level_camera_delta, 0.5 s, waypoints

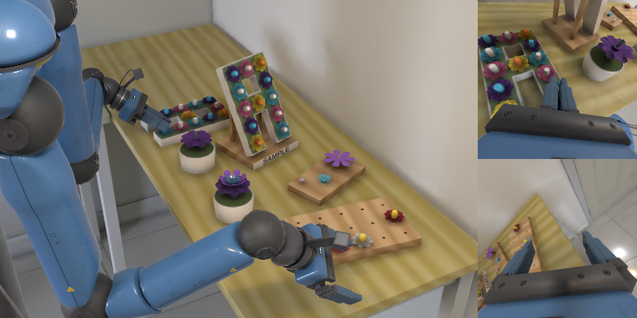R 177 793 824, 70 65 30, 5 38 -92, 94. L -219 870 1480, 82 57 -4, -6 1 -100, 8. Base. Camera 922, -1 55 83, 100 2 0

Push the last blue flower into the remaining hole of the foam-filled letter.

R500500500 L500503500499500501501 B500500500
